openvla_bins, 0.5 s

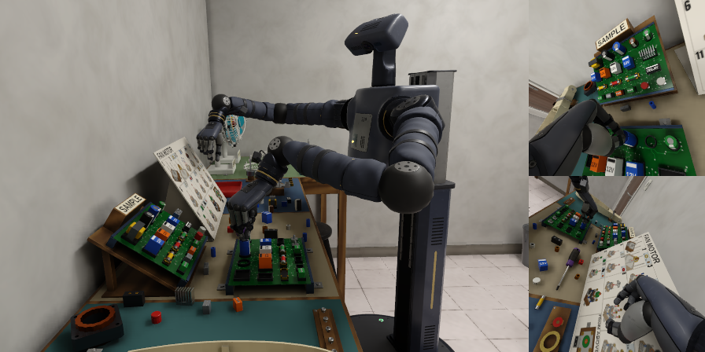R -181 -61 1287, 3 98 21, -36 21 -91, 16, tips 15 25 124, 15 68 125, 6 44 74, -10 40 66, -21 39 60. L -50 140 862, 3 98 21, 87 -12 47, 0, tips 15 -40 124, 17 -51 125, 7 -44 69, -10 -41 61, -21 -40 55. Base. Camera 401, -3 -98 -21

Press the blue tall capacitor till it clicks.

128 128 128 128 128 128 43 128 128 128 128 128 128 128 128 128 128 128 128 128 128 128 129 146 132 128 128 128 1 128 126 128 128 130 128 128 128 126 128 127 127 128 128 126 128 128 128
